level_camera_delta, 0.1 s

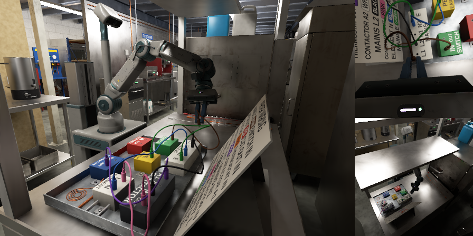R 88 210 707, -14 85 -51, -90 11 42, 11. Base. Camera 356, 0 28 96, 100 -1 0

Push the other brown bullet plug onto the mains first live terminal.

R491527483497497510489 B500500500
